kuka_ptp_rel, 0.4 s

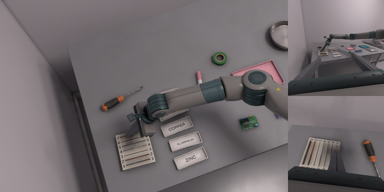R joints 72 29 -75 64 -107 57 -1, 858 -184 39, 43 29 -86, 56 -83 1, 0. L joints 12 48 13 116 -61 75 -31, 510 282 270, 27 -94 -19, -92 -32 25, 128. Torso joints 734. Camera 549 121 1304, 23 -35 -91, -93 -35 -10

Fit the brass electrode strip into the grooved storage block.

R: PTP_REL {A1 1.01, A2 0.50, A3 0.17, A4 1.25, A5 0.18, A6 1.27, A7 0.78}
